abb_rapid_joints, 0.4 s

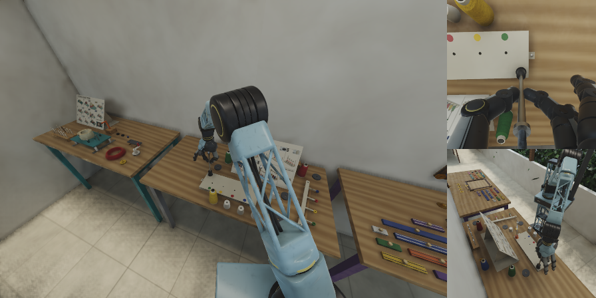R joints -32 40 -10 87 9 53 -47, 736 326 141, 0 1 -100, 40 91 1, 3, tips 0 -15 175, 30 95 176, 0 12 177, -30 94 176. Torso joints 486. Base. Camera 25 207 826, 77 3 -64, 3 -100 0
MoveAbsJ [-32.5,40.2,-10.4,87.0,8.9,53.1,-46.9], vmax, fine, tool0;
g_MoveTo 2.9;
Set_thumb [0.0,-14.5,174.7];
Set_index [30.3,94.7,176.4];
Set_middle [0.0,11.7,176.9];
Set_ring [-30.3,94.0,176.0];
Set_torso [486.4];
Set_base [0.0,0.0,0.0];

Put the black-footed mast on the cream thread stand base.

MoveAbsJ [-39.7,41.8,-21.4,86.8,17.9,54.9,-9.3], vmax, fine, tool0;
g_MoveTo 0.0;
Set_thumb [0.0,10.2,161.8];
Set_index [30.3,95.2,175.8];
Set_middle [0.0,-24.6,155.9];
